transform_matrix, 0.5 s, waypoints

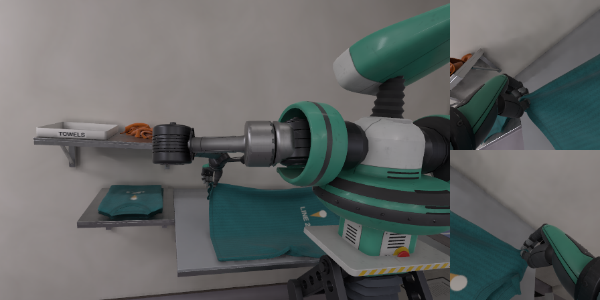R 507 -282 1020, 23 0 -97, 97 0 23, 0, tips 13 45 122, 16 58 126, 4 57 125, -12 51 122, -28 53 109. L 514 305 1000, 20 0 -98, -98 1 -20, 0, tips 17 -47 121, 23 -61 126, 4 -56 124, -13 -53 122, -27 -54 109. Base. Camera -484 514 1354, 95 -23 -19, -22 -97 9
right matrix: 0.000 0.974 0.228 0.507 1.000 -0.001 0.003 -0.282 0.003 0.228 -0.974 1.020; gripper: 0.000; thumb: 0.013 0.045 0.122; index: 0.016 0.058 0.126; middle: 0.004 0.057 0.125; ring: -0.012 0.051 0.122; little: -0.028 0.053 0.109
left matrix: -0.010 -0.979 0.204 0.514 -1.000 0.010 0.001 0.305 -0.003 -0.204 -0.979 1.000; gripper: 0.000; thumb: 0.017 -0.047 0.121; index: 0.023 -0.061 0.126; middle: 0.004 -0.056 0.124; ring: -0.013 -0.053 0.122; little: -0.027 -0.054 0.109
base: 0.000 0.000 0.000

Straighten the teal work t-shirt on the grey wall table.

right matrix: 0.000 0.968 0.251 0.478 1.000 -0.002 0.009 -0.283 0.010 0.251 -0.968 1.070; thumb: 0.019 0.071 0.109; index: 0.019 0.038 0.118; middle: 0.004 0.049 0.121
left matrix: -0.012 -0.964 0.266 0.483 -1.000 0.014 0.006 0.308 -0.009 -0.266 -0.964 1.050; thumb: 0.019 -0.067 0.110; index: 0.020 -0.041 0.118; middle: 0.005 -0.049 0.121
